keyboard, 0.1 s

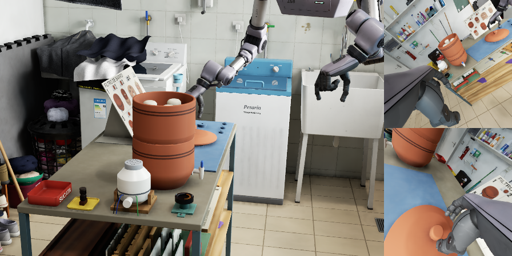R 13 640 2267, 0 100 0, -87 0 -50, 55, tips 15 12 124, 24 82 126, 5 82 125, -11 40 66, -27 38 60. L 431 381 1596, 0 100 0, 99 0 -13, 36, tips 16 -11 124, 24 -81 126, 5 -43 74, -11 -40 66, -27 -38 59. Base. Camera 754, 1 29 96, 100 -2 0

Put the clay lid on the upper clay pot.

R> d1 f11 x1
